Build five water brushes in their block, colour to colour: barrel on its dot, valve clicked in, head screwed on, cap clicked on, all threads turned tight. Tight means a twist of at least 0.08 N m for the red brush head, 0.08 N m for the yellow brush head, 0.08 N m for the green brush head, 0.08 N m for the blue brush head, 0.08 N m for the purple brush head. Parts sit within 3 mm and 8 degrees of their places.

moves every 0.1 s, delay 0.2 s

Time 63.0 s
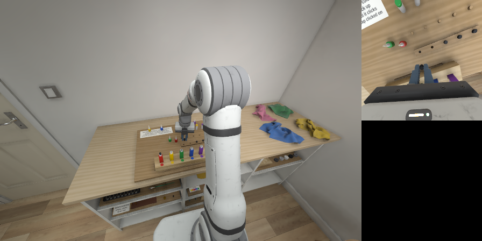C538 R503643378500600501600500498011e520526306

R475477459499489501500
R481485463499490501500
R486493469499492500500
R491502481500495500500
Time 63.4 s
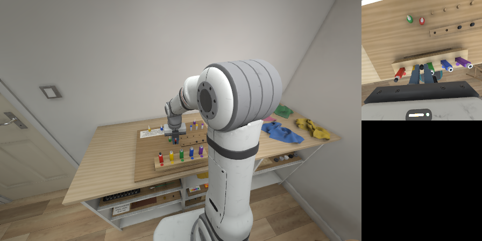C538 R491631361500600501599500515011e520520289

R495508491
R498507497
hold
R500500500500499500500
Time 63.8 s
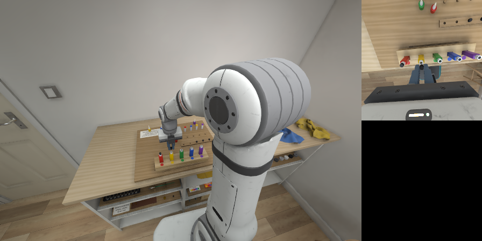C538 R486631352500600501597500523011e521519283

hold
hold
hold
hold
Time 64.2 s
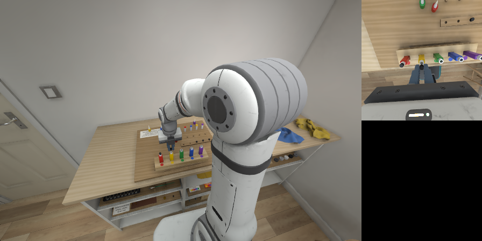C538 R486632351500600500597500524011e521519283

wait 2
R500503500
R500509500
R500512500
R500511500
R500508499
